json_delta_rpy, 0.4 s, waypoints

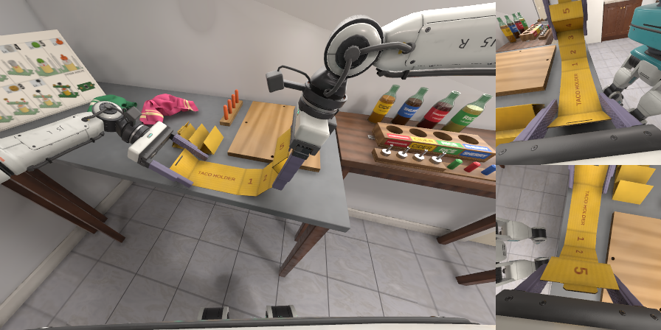R 423 -91 90, 6 20 -98, 97 -26 0, 99. L 486 149 17, -21 -79 -58, -97 26 0, 99. Base. Head -1 47. Camera 149 -2 398, 68 -1 -74, -2 -100 0

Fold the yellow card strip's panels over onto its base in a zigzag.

{"right": {"position": {"x": 11.4, "y": 42.4, "z": 9.2}, "rotation": {"roll": -9.4, "pitch": 2.6, "yaw": -0.3}, "grip": 0.74}, "left": {"position": {"x": -0.3, "y": -1.6, "z": 0.0}, "rotation": {"roll": -0.4, "pitch": 0.0, "yaw": -0.1}, "grip": 0.73}, "head": {"pan": 0.1, "tilt": 0.0}}
